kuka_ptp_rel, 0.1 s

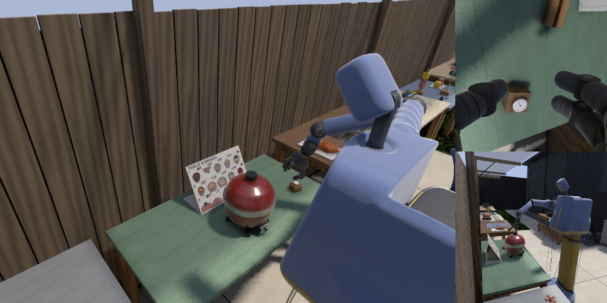R joints 102 82 -127 120 -50 -28 126, 619 -567 214, 38 -9 -92, 91 -11 39, 50, tips 0 -37 177, 15 35 178, -15 35 178. Torso joints 853. Base. Camera -162 720 1211, 62 -59 -51, -68 -74 3

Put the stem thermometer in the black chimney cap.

PTP_REL {A1 -1.03, A2 0.98, A3 0.04, A4 -2.06, A5 1.59, A6 1.40, A7 -1.13}
GRIP(49.3)
SET_torso({t1 -1.1})
